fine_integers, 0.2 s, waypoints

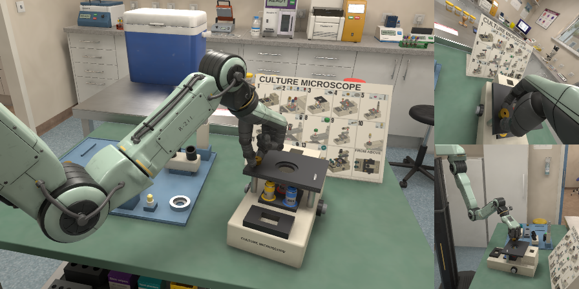R 479 -480 170, 1 -2 -100, 58 -81 2, 7, tips 13 37 149, 27 73 150, 8 53 84, -13 49 75. Camera -233 -367 561, 89 -2 -45, -1 -100 3
47870,-47988,16961,29732,9583,61,743,1329,3688,14867,2675,7335,15030,817,5347,8419,-1349,4864,7506

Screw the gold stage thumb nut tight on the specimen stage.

47854,-47987,16955,29739,9572,52,33,2158,4402,14640,2235,6711,14823,815,5340,8423,-1351,4863,7517
